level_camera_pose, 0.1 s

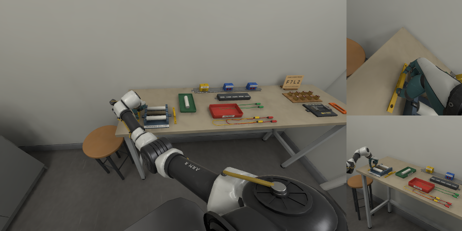R -214 567 586, 0 100 -1, -8 1 100, 29, tips 15 16 124, 16 75 125, 6 45 63, -10 42 56, -22 42 51. Base. Head -30 42. Camera 1440, 2 70 72, 100 -2 0
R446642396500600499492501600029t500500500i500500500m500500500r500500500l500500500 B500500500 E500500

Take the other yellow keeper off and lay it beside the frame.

R447642396500600499492501600031t500498500i500502500l501499501
